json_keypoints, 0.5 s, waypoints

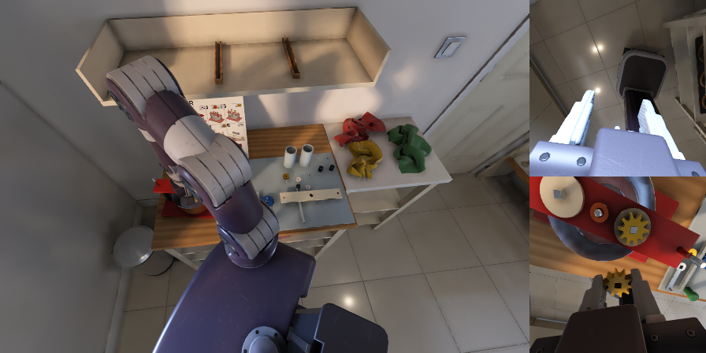R 337 -293 187, -1 -1 -100, -56 -83 2, 35. L 260 250 293, 0 0 -100, 0 -100 0, 60. Base. Head -67 58. Camera -31 -63 893, 21 -49 -85, -92 -40 0
{"right": {"points": [338.6, -291.9, 306.9, 352.6, -270.8, 186.4, 321.7, -316.2, 187.4]}, "left": {"points": [260.5, 249.6, 412.7, 260.4, 209.7, 292.7, 260.4, 289.7, 292.8]}, "base": [0.0, 0.0, 0.000], "head": [-1.161, 1.013]}

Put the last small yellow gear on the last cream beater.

{"right": {"points": [443.1, -311.9, 306.5, 454.4, -293.2, 186.4, 429.7, -331.1, 186.7]}, "left": {"points": [261.4, 249.4, 412.6, 261.1, 209.3, 292.6, 261.1, 289.3, 292.5]}, "base": [0.2, 0.0, 0.000], "head": [-1.159, 1.012]}
